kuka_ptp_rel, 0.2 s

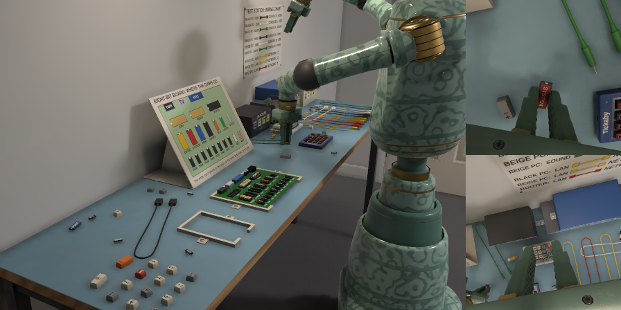R joints 138 66 -109 110 -125 108 -158, 487 -371 416, 40 -12 -91, -27 -96 1, 22. L joints 78 4 -101 77 99 -88 65, 444 -32 45, 1 -1 -100, -62 -78 0, 14. Torso joints 344. Base. Camera 275 1586 574, 21 -92 -34, -97 -22 0

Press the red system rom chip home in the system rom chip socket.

R: GRIP(21.4)
L: PTP_REL {A1 2.59, A2 7.07, A3 0.41, A4 7.38, A5 1.42, A6 -1.04, A7 2.62}
L: GRIP(0.0)
